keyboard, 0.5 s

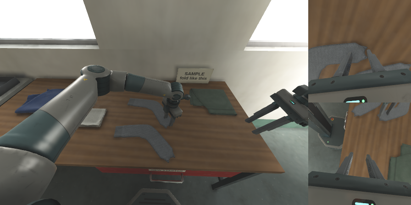R 426 428 269, -42 91 1, 4 0 100, 46. L 90 611 425, -4 100 5, 46 7 -89, 52. Base. Head 2 46. Camera 1448, 0 72 69, 100 0 0

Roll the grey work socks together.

L> f6
